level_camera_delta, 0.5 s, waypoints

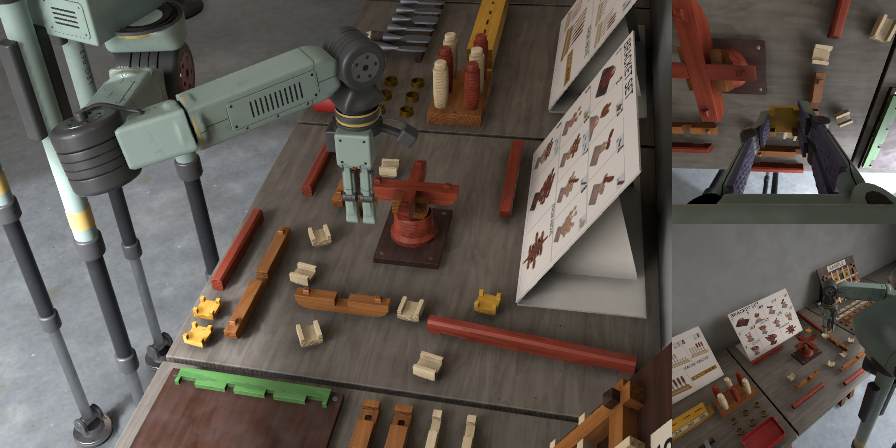R -23 783 1059, 0 100 0, -23 0 -97, 33. Base. Camera 939, -5 61 79, 100 8 0

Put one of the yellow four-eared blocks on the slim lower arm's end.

R561505544501504499467
